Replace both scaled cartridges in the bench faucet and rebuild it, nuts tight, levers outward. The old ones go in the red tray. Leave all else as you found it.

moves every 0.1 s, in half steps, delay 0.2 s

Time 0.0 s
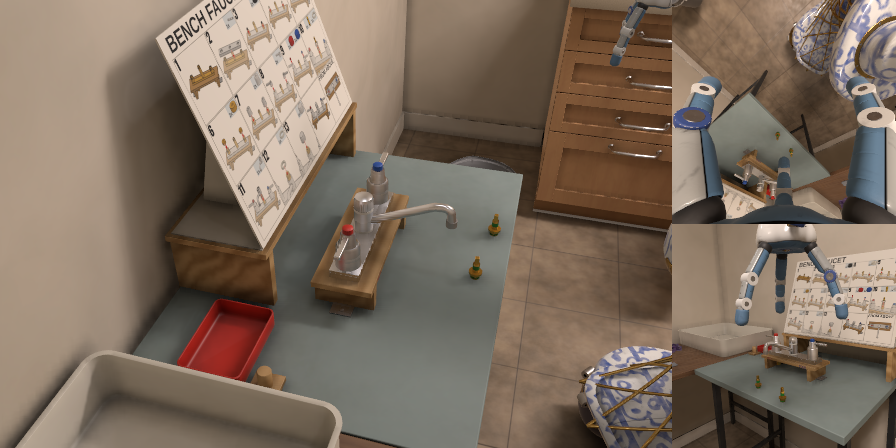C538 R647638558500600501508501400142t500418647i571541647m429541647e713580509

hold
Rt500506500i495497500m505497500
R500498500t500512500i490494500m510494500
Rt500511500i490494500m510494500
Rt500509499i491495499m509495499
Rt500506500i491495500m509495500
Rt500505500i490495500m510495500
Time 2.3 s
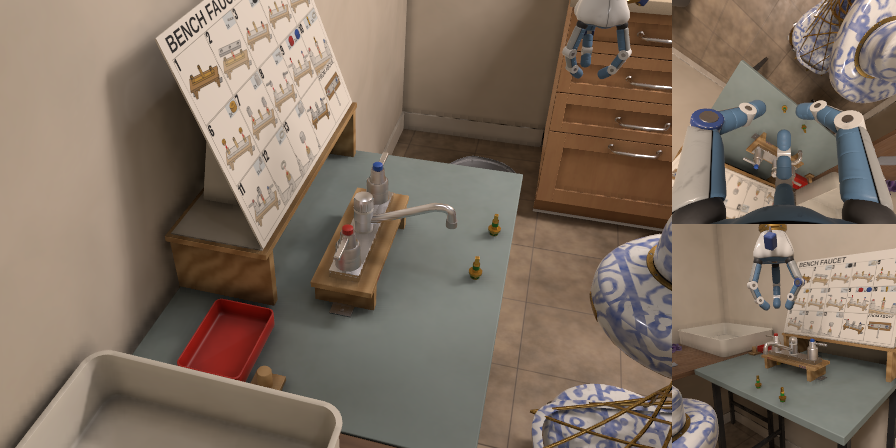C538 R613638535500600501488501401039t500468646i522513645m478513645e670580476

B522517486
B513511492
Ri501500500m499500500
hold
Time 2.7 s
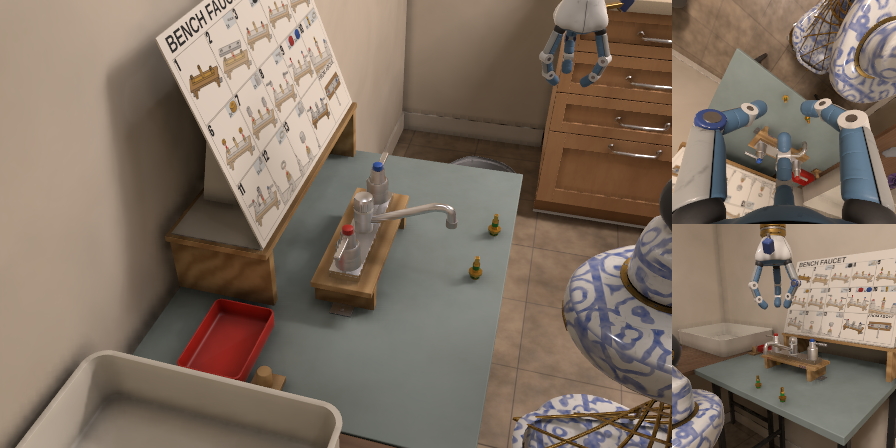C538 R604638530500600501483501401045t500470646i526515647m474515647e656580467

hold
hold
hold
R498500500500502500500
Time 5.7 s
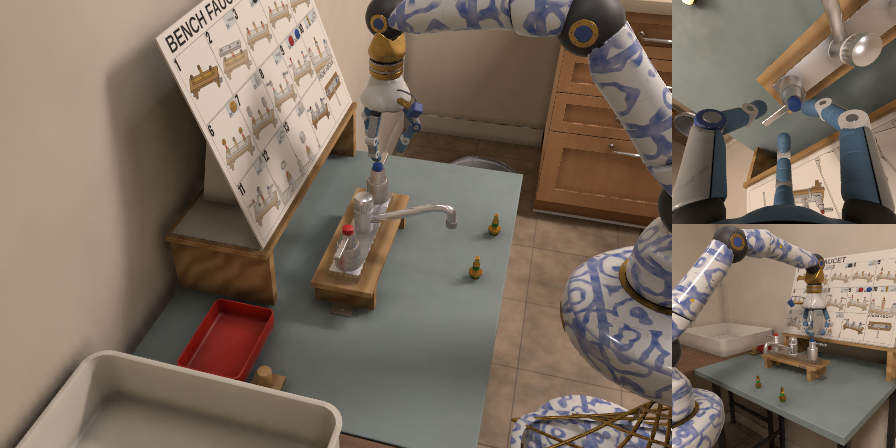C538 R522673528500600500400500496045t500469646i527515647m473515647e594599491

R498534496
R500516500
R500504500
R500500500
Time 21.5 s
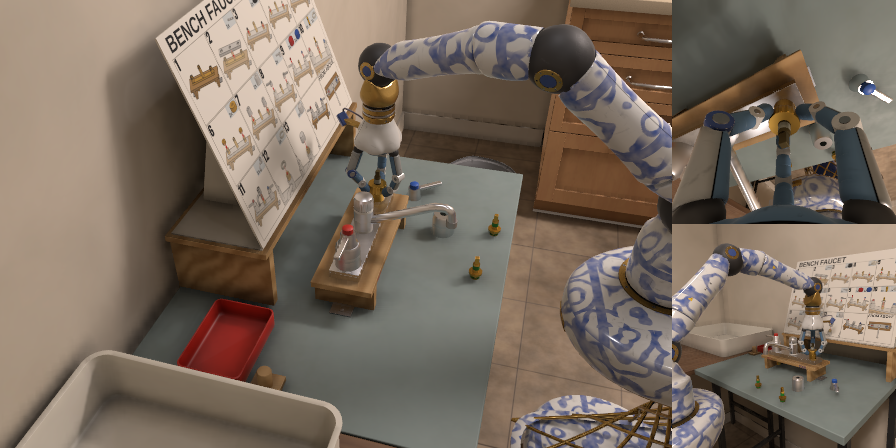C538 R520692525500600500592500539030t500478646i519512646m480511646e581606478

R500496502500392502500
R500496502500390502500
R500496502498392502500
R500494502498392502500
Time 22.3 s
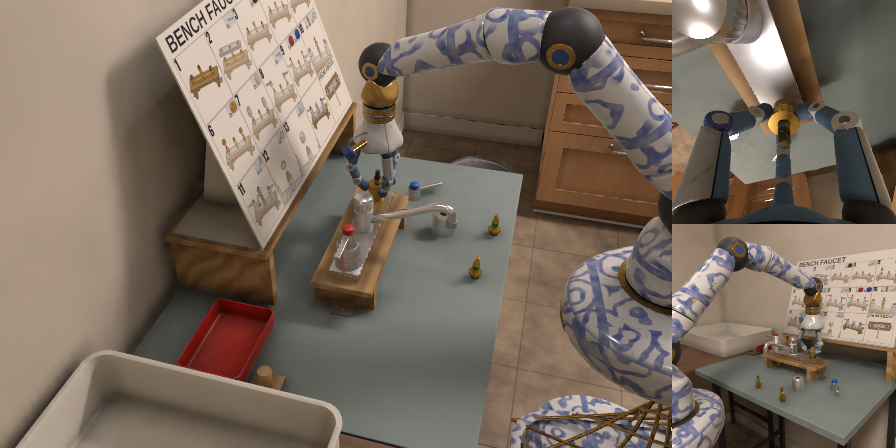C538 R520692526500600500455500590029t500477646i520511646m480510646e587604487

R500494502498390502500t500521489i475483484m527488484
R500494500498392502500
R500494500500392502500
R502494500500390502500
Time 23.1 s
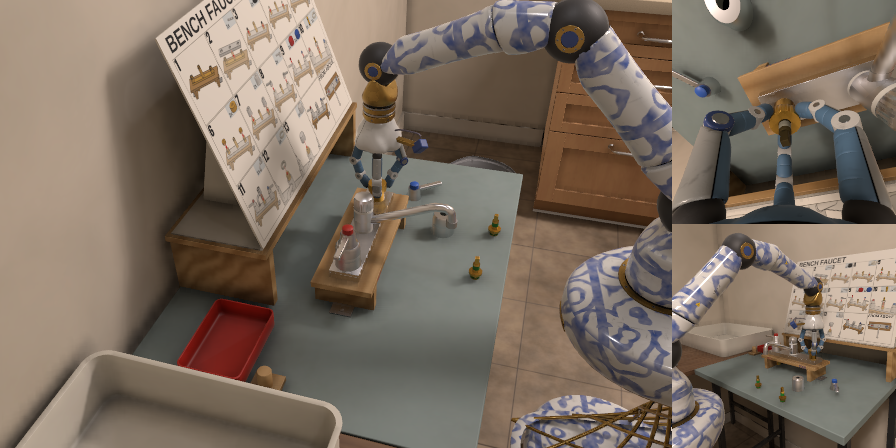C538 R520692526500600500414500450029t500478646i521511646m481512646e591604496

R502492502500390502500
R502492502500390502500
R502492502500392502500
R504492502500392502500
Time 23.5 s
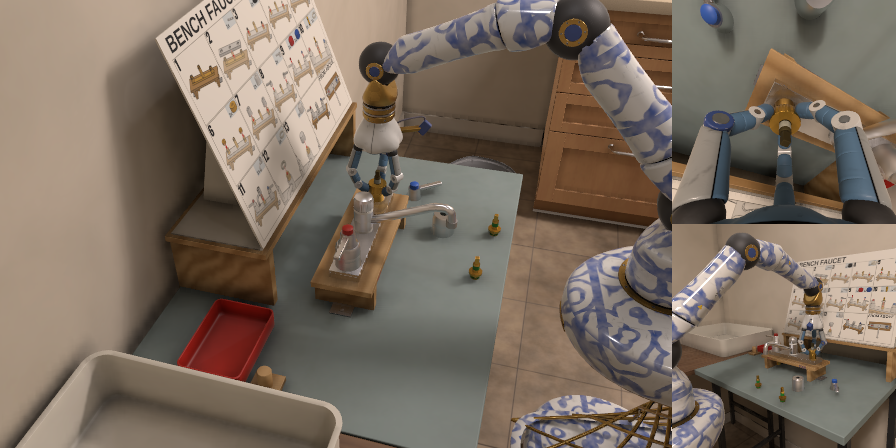C538 R520692526500600500478500402029t500478645i521512646m481512646e593604500

R504492502502392502500
R504492502502392502500
R504492504500390502500
R504492504500398502500
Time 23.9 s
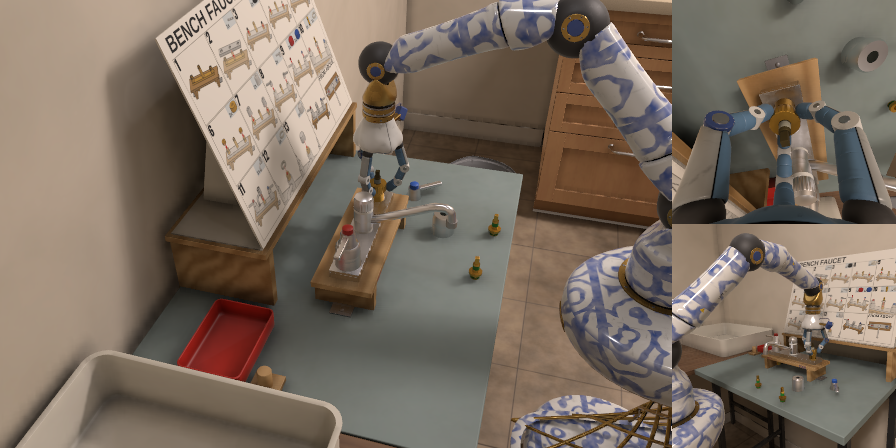C538 R519692526500600500556500417029t500478645i520512646m481512646e595606505

R502490504500436502500e510508521
hold
R502492504500498500500
hold
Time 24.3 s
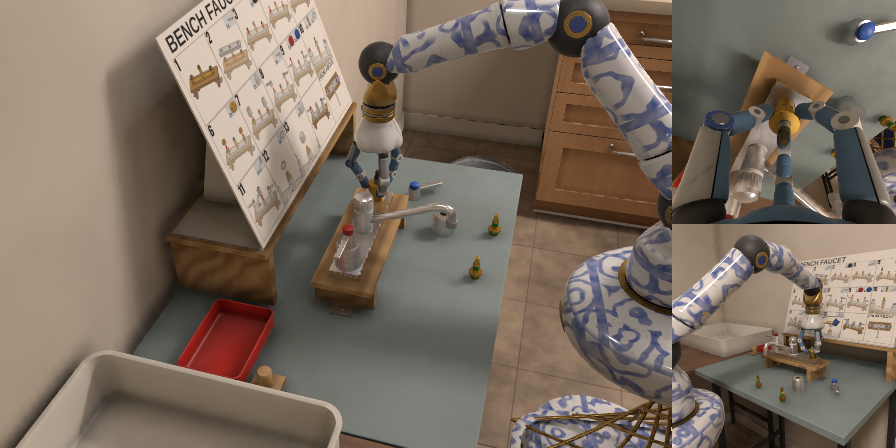C538 R519692525500600500596500471029t500478645i520512646m480511646e597608510

hold
R504490504t500510496i486491493m515493493
Rt500499500i499500500m501500500
Ri501500500m499500500
Rt500499500i502501500m499501500
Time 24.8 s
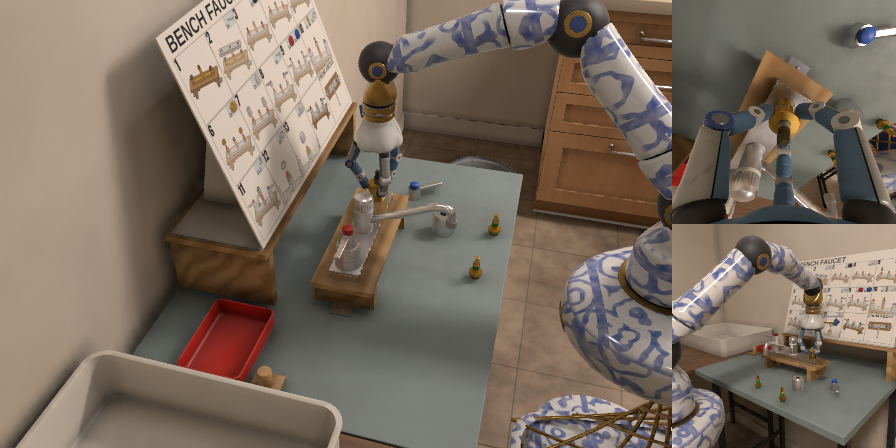C538 R520692526500600500596500472030t500477646i520512646m479511647e597608510

Rt500499500i503501500
R500500500500508500500t500498499i503502500m500501499
R500500500500546500500t500497499i503502500m499501499
R500500498500586498500
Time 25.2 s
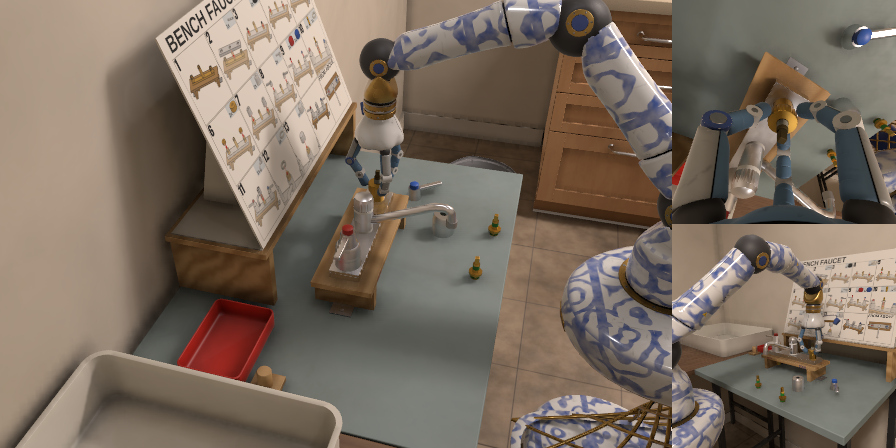C538 R520691526500600500596500471036t500474646i522513646m476513648e597608510

R500500496500604498500t500499500m499500499
R500502498500608498500
R500500498500610498500t500500501i501500500m499501500
R498500498500610498500t500499501
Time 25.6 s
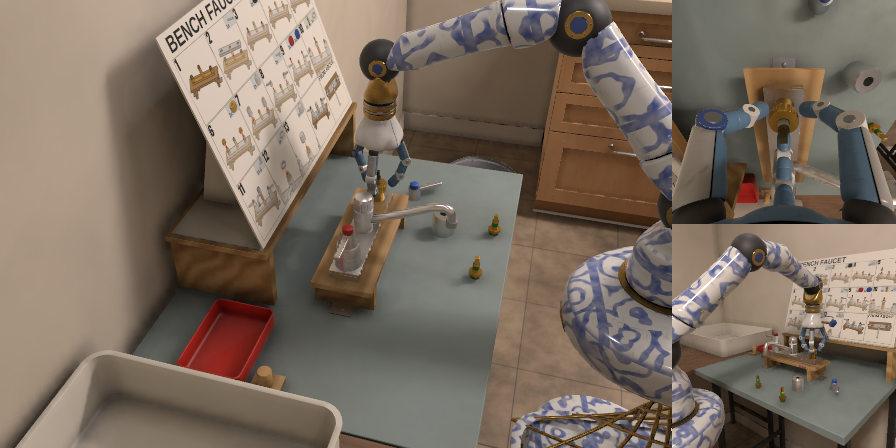C538 R520691526500600500561500420040t500472645i524515646m475514646e596606507

R500500498500608498500i501500500
R500500500500608498500
R500498500500608498500t500499500
R500500500500608498500
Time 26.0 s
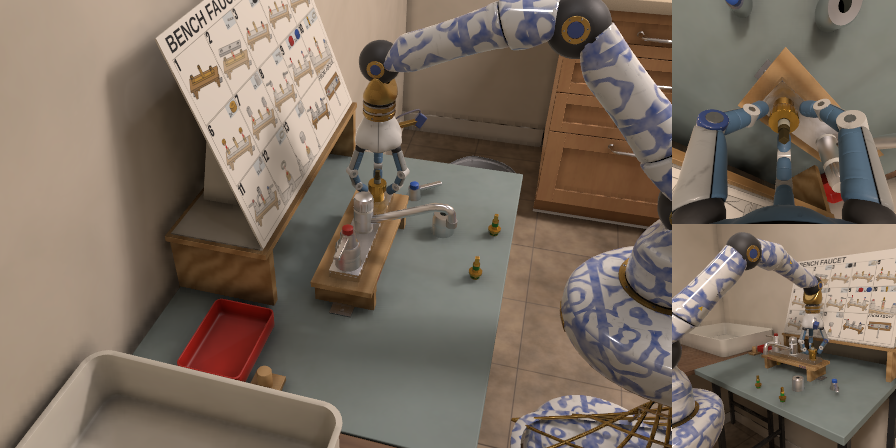C538 R520691525500600500483500401042t500471646i525515646m475515646e594604502

R500500500500610498500
R500500500500608498500
R500500500500608498500
R500500500500608498500
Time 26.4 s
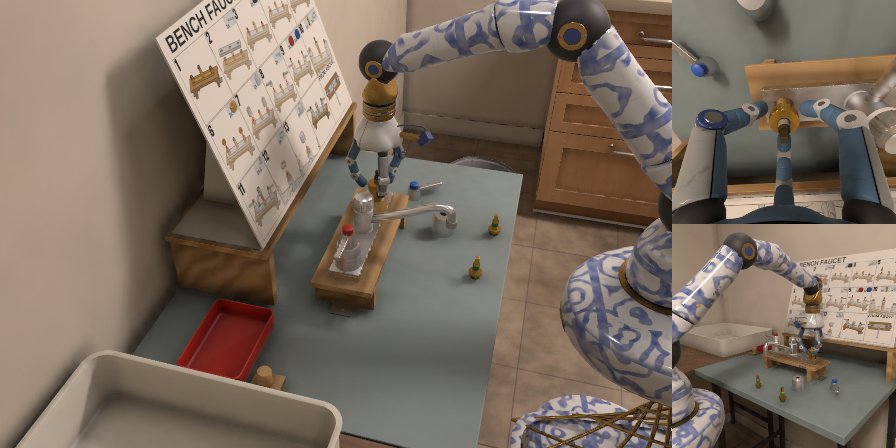C538 R520691526500600500416500445042t500471646i525515646m475515646e592604497

R500500500500610498500
R500500500500608498500
R500498500500608500500
R500500500500608500500
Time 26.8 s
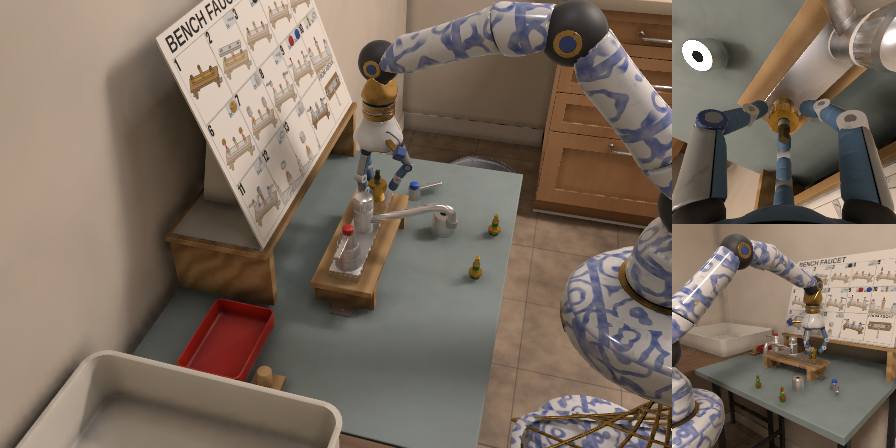C538 R520691525500600500403500524042t500471646i525515646m475515646e590603493

R502500500500608498500
R500500500500610498500
R500498500500608498500
R500500500500608498500
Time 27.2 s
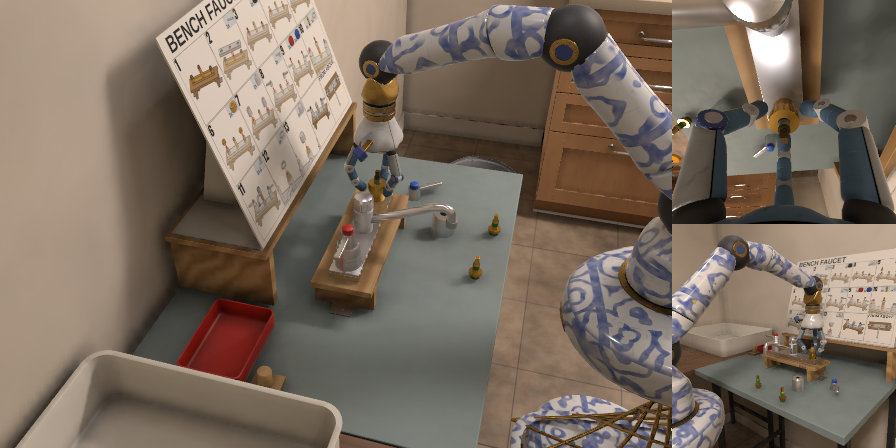C538 R520691526500600500451500587042t500471646i525515646m475515646e588603488

R500500500500608498500
R500500500500608498500
R500500500500608498500
R500500500500608498500
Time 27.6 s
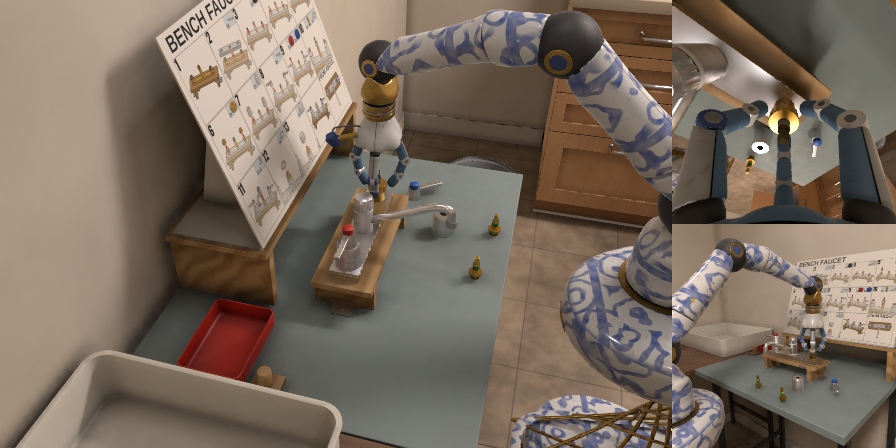C538 R520691525500600500530500595042t500471646i525515646m475515646e585604484

R500500500500610498500
R502500500502610498500
R502500500502608498500
R500500500500608498500
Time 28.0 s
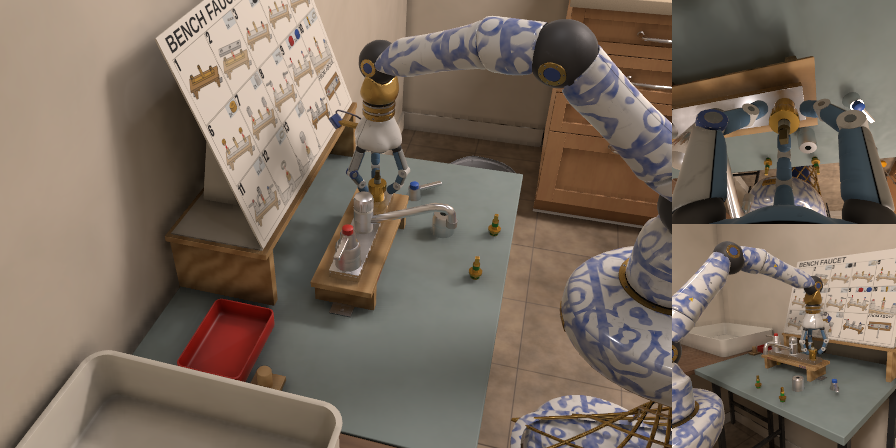C538 R520691525500600500590500543042t500471646i525515646m475515646e583606480

R500500500500608498500
R500500500500600498500
R500500500500562500500
R500500500500522500500
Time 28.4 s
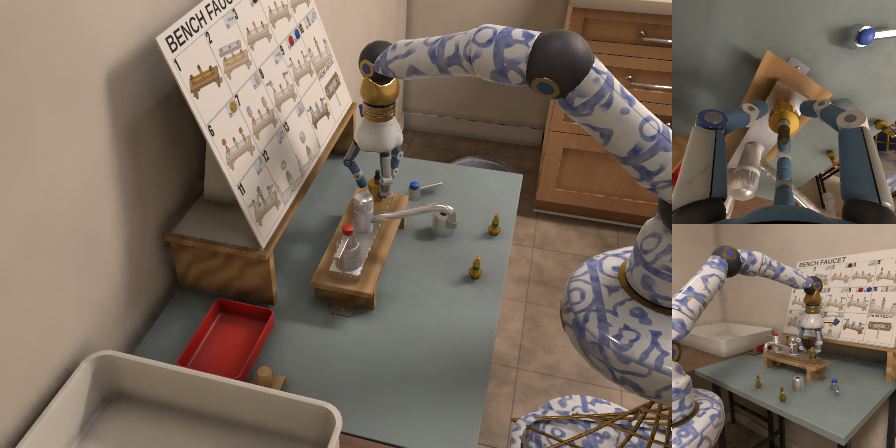C538 R520691525500600500594500465042t500471646i525515646m475515646e580608475

hold
hold
R500500500500500500500
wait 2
R500500502t500504500i496498500m504498500
R500502502
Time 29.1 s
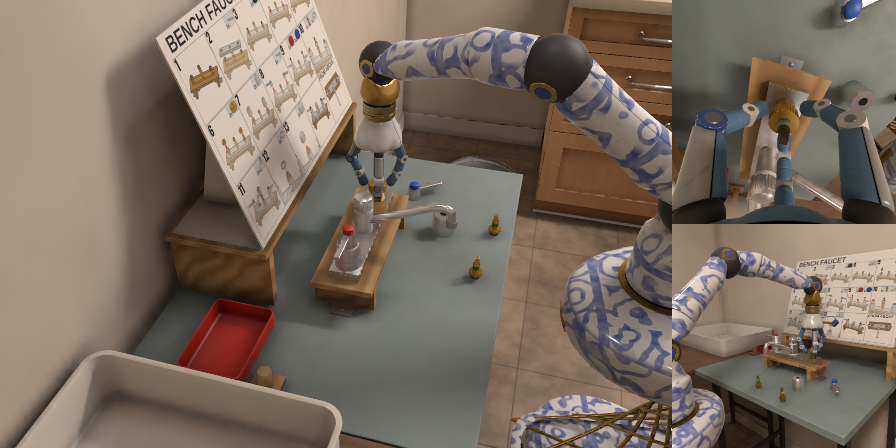C538 R520691525500600500585500448042t500471646i525515646m475515646e579608474

Rt500504500i496498500m504497500
R500498500t500504500i496497500m504497500
Rt500504500i496497500m500499500
R500498500500492500500t500502500i500499500
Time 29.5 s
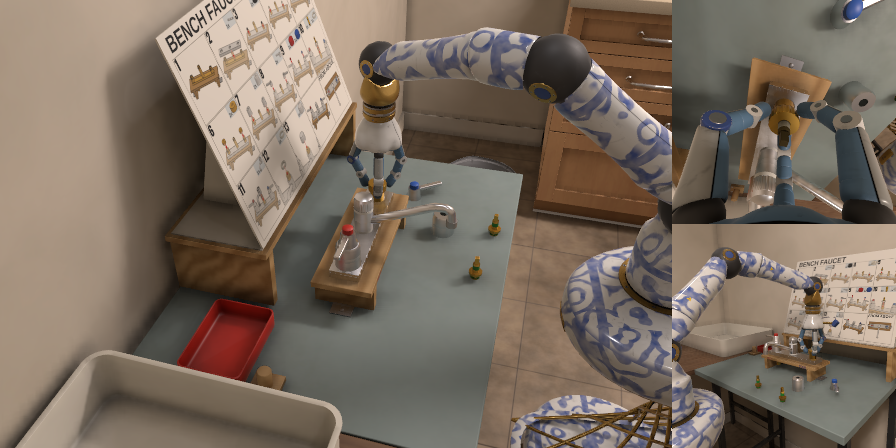C538 R520691525500600500585500448035t500475646i522513647m478513647e579609474

R500500500500454500500t500505498i493496497m508495497
R500500500500414502500t500510496i486492493m516492493
R500498500500396502500t500511495i485491492m517492492
R500498500500392502500t500512495i484490492m518492492
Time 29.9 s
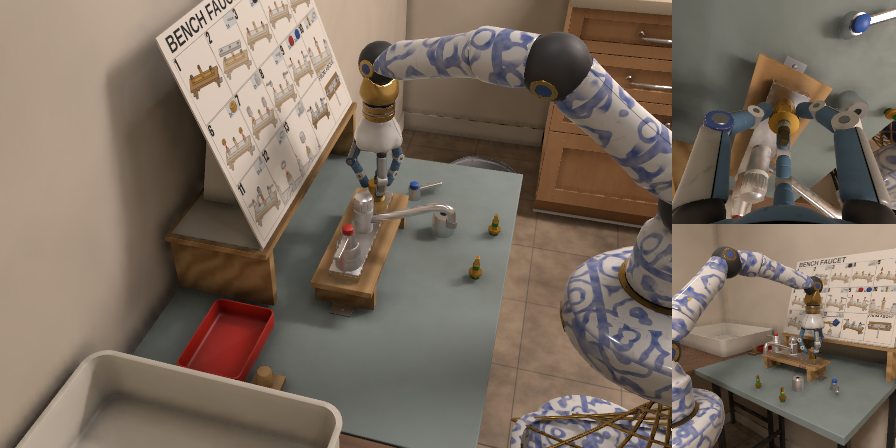C538 R520691525500600500595500469032t500476646i520512647m478511647e579608475

R500498498500390502500t500513494i483490491m519491491
R500498500500392502500t500513494i482489490m520490490
R500498500500392502500
R500498500500390502500m520491490
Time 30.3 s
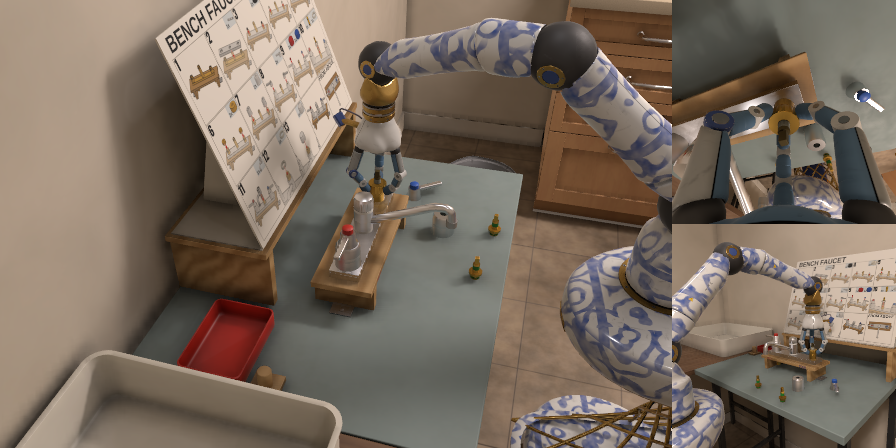C538 R520691525500600500588500548030t500477646i520512646m479511646e582606479

R502498500500390502500
R500496500500392502500
R500496500498392502500
R500498500498392502500
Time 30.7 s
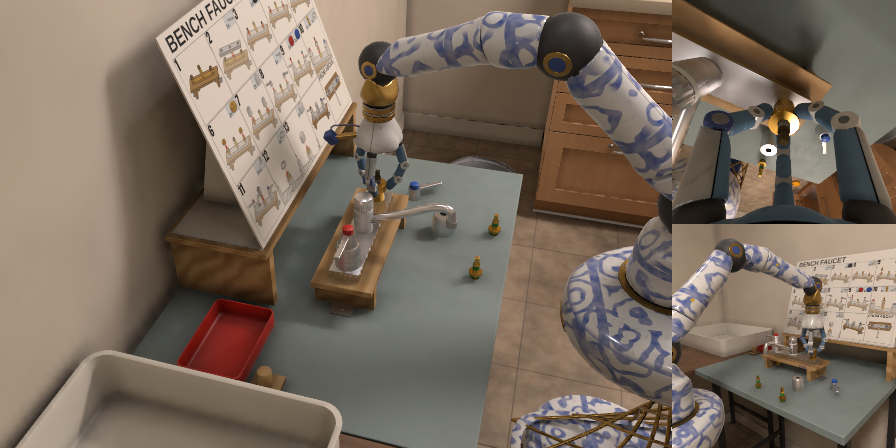C538 R520691525500600501525499597030t500477646i520511646m479511646e585604483

R500498500500392502500
R500496500500392502500
R500496500500390502500
R500498500500390502500
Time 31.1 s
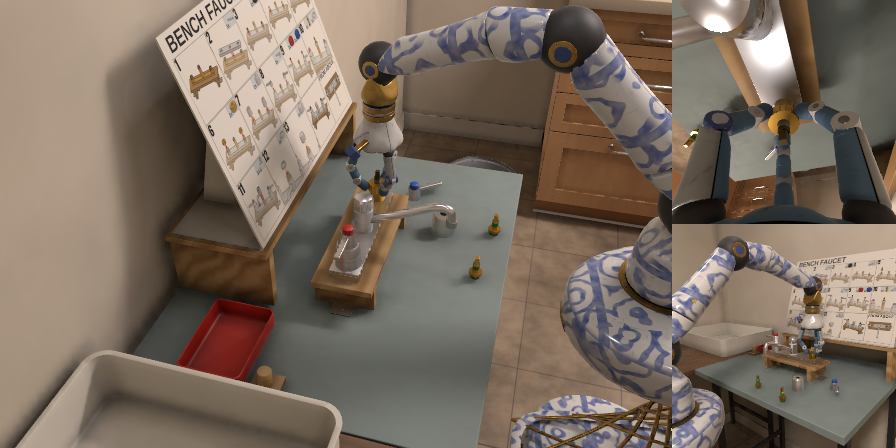C538 R520691525500600500447500585030t500477646i520511646m479511646e587604487

R500498500500392502500
R500496500500392502500
R500496500500392502500
R500498500500392502500
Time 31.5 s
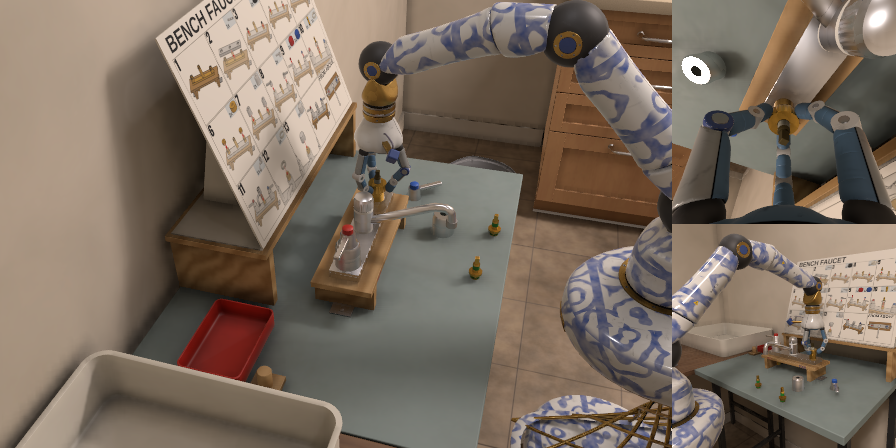C538 R520691525500600500402500518030t500477646i520511646m480511646e589603492

R500498500500392500500
R500496500500392500500
R500496500498390502500
R500496500498392502500
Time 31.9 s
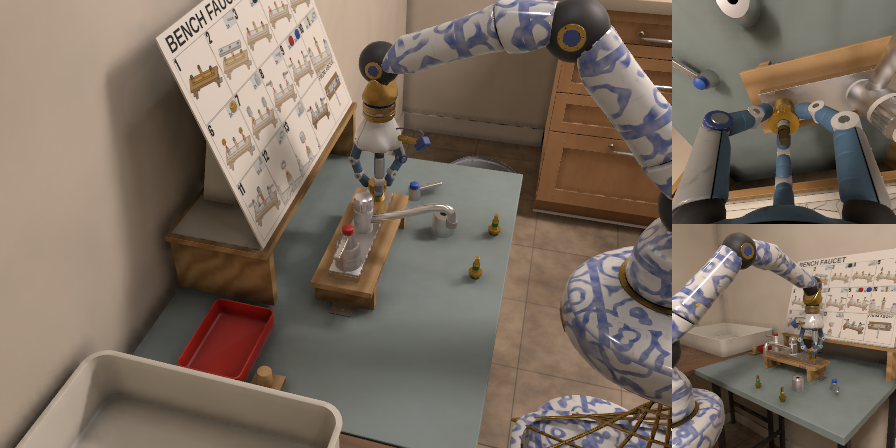C538 R520691525500600501419501441030t500477646i520511646m480511646e591603496

R500496500500392502500
R500496500500392502500
R500496500500390502500
R500496500500390502500
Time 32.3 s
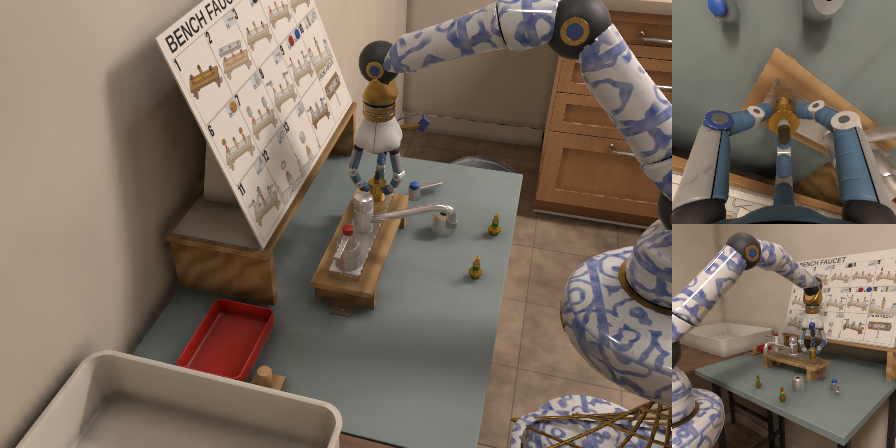C538 R520691525500600500488500401030t500477646i520511646m480511646e593604501

R500496500500392502500
R500496500500392502500
R500496500500392502500
R502496500500398502500
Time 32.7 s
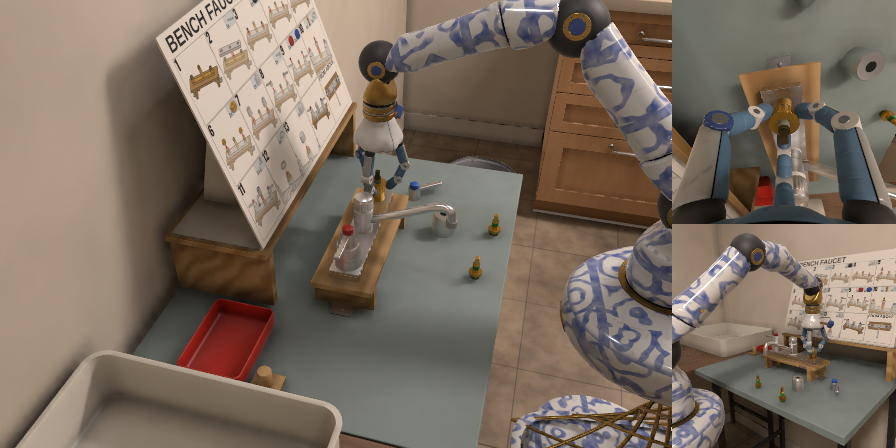C538 R520691525500600500564500423030t500477646i520511646m480512646e595606505

R500496500500436502500
R500496500500478500500
hold
hold
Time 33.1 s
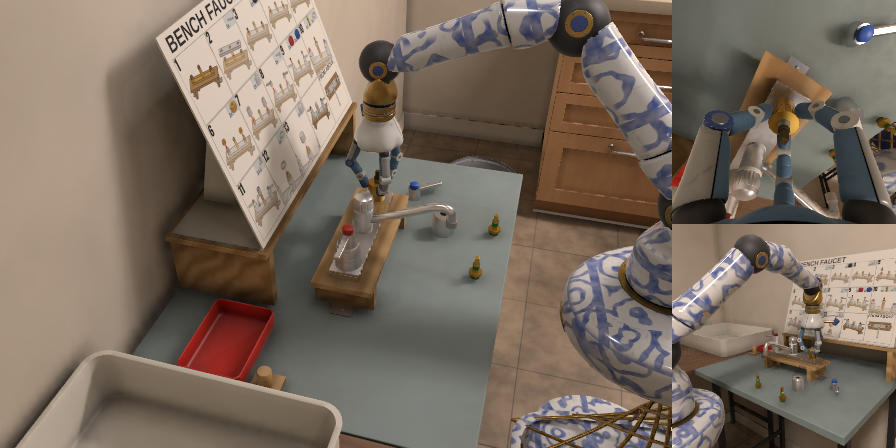C538 R520691525500600500596500472030t500477646i520511646m480512646e597607509

hold
Rt500507497i490495496m510495496
R500494500t500501500i499500500m501500500
Rt500499500i501500500m499500500
Rt500498500i501500500m499501500
R502498500t500498499i501500499m499501499
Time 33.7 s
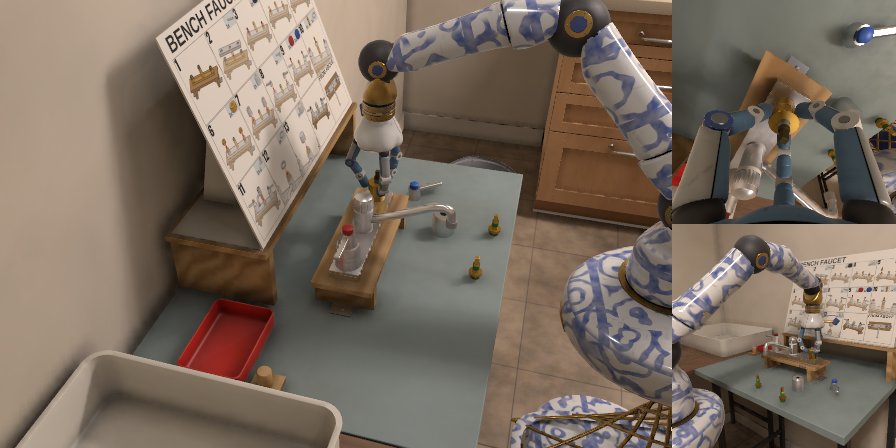C538 R520691526500600500596500472032t500476646i521512647m479512647e597607509

R502500500500506500500t500497499i502501499m498501499
R500500500500544500500t500498500
R500498500500586498500i503502500m498501500
R500498500500606498500t500499501
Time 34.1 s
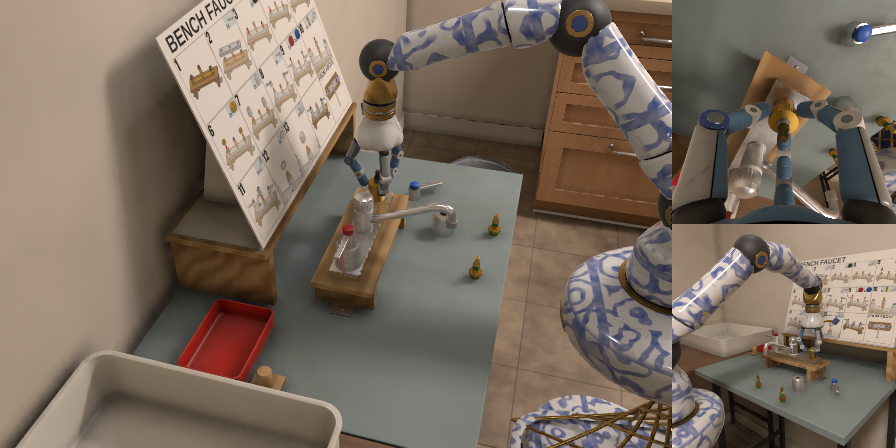C538 R520691526500600500594500466037t500473645i523513646m477513646e597607509

R500498500500610498500t500499501m498501501
R500498498500608498500t500498501
R500498498500608498500t500499500
R500498500500608498500
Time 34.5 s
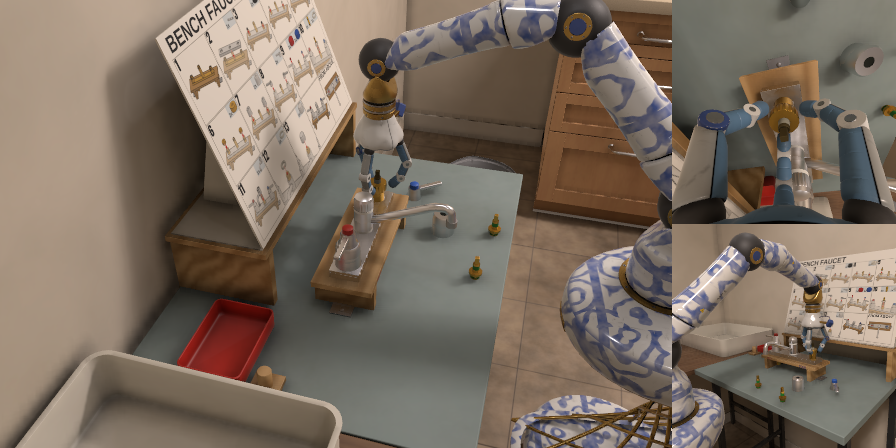C538 R520690526500600500543500410041t500472647i525514646m475514646e595605505

R500496500500608498500
R500498500500608498500
R500500500500608498500
R500500500500608498500e495496486
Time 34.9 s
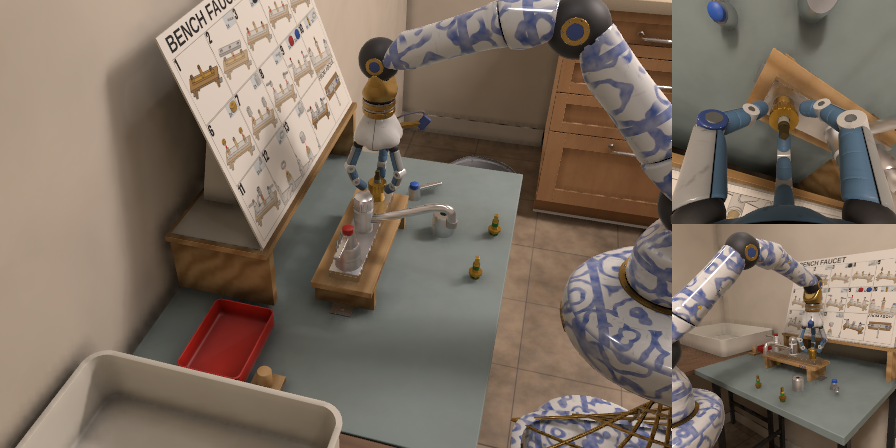C538 R520690525500600500463500407042t500471646i525514646m475515647e593604500

R500498500500608498500
R500498500500610498500
R500500500500608498500
R500500500500608498500
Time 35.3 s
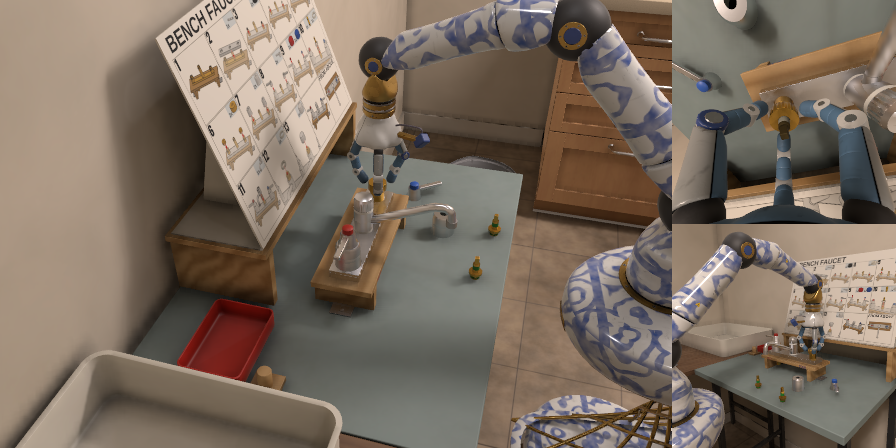C538 R520690525500600500407500463042t500471646i525514646m475515647e592603496

R500500500500608498500
R500498500500608498500
R502500500500608498500
R502500500500610498500
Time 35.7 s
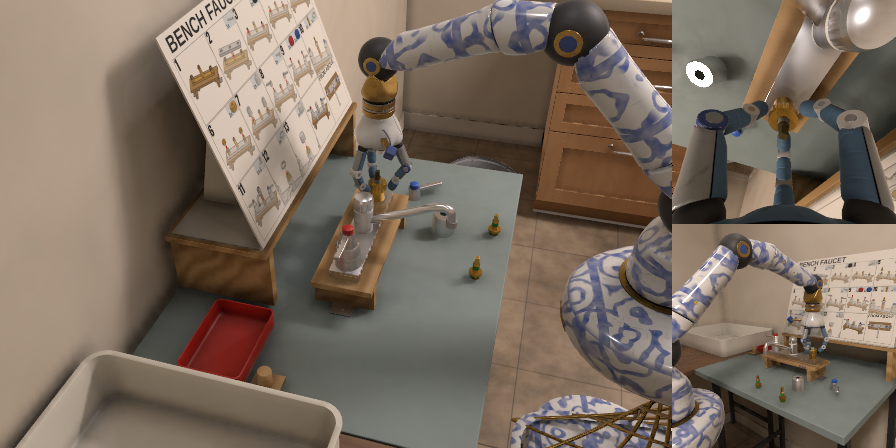C538 R520689525500600500409500542042t500471646i525514646m475515647e590603492

R500500500500610498500
R500500500500608498500
R500500500502606498500
R500500500502608498500
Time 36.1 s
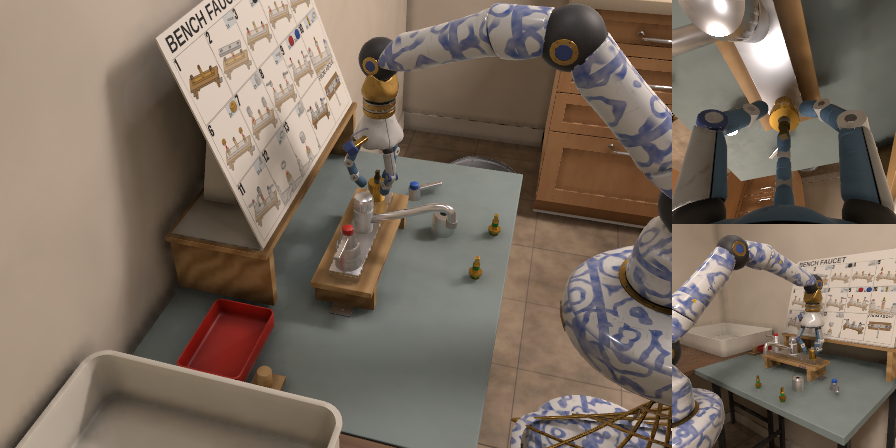C538 R520689525500600499470501595042t500471646i525514646m475515647e587603488

R500500500500608498500
R500500500500608498500
R500498500500608498500
R500498500500608500500
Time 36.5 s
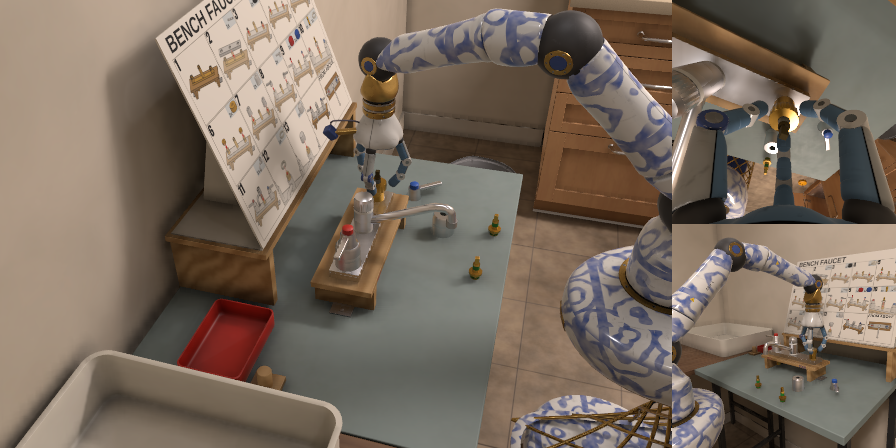C538 R520689525500600500549500587042t500471646i525514646m475515647e585604483

R500500500500610498500
R500500500500610498500
R500500500502608498500
R502500500500608498500
